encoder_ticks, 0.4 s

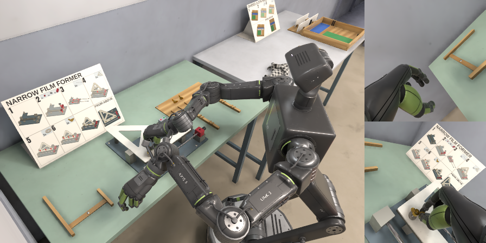R joints 78 3 -77 79 30 -93 84, 588 50 108, 16 0 -99, 96 -25 15, 0, tips 16 41 124, 19 53 126, 6 45 63, -10 43 56, -22 42 51. L joints 78 48 -71 96 35 -99 80, 585 340 137, 9 16 -98, -71 -68 -18, 43, tips 15 -18 124, 24 -75 126, 6 -76 125, -10 -40 66, -21 -39 59. Torso joints 365. Base. Camera 389 834 980, 6 -74 -67, -99 -13 5
2939,2078,1167,2947,2393,985,3000,0,16,41,124,19,53,126,6,45,63,-10,43,56,-22,42,51,2938,2589,1235,3136,2442,919,2964,43,15,-18,124,24,-75,126,6,-76,125,-10,-40,66,-21,-39,59,365,0,0,2048

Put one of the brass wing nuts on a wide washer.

2930,2064,1160,2933,2377,968,3023,0,20,54,118,19,39,120,6,45,62,-11,43,55,-22,42,51,2938,2590,1235,3136,2443,919,2964,43,14,-18,124,24,-75,126,6,-76,125,-10,-40,66,-21,-39,59,365,0,0,2048
